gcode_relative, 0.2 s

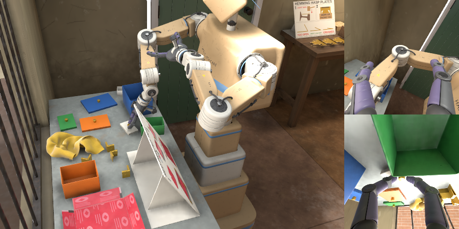R 446 -114 29, 41 -13 -90, 31 95 0, 20, tips 0 -19 146, 0 18 147. L 294 -79 458, 18 -98 -7, -89 -19 41, 126, tips 0 75 146, 0 -74 147. Base. Camera 725 1117 1018, -31 -75 -59, -94 35 5

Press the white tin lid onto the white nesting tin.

T1 G91 G1 X1.5 Y-0.8 Z3.6 A0.0 B0.0 C0.0 S20.9
